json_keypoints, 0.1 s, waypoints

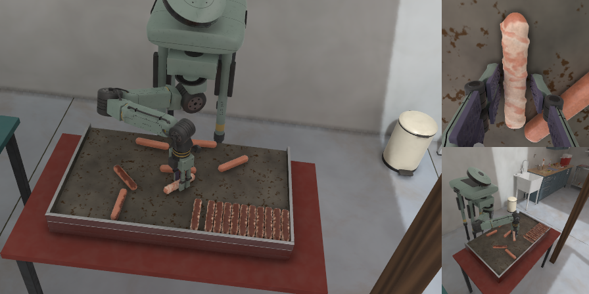R 631 21 25, 0 0 -100, -71 -70 0, 36. Base. Camera 1789 153 1284, -74 0 -68, -8 99 9
{"arm": {"points": [630.7, 20.4, 144.8, 650.7, 40.5, 24.9, 610.9, 1.0, 24.7]}, "base": [0.0, 0.0, 0.000]}

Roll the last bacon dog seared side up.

{"arm": {"points": [631.3, 21.4, 174.8, 637.9, 27.8, 54.7, 623.6, 13.8, 54.9]}, "base": [0.2, 0.4, 0.000]}
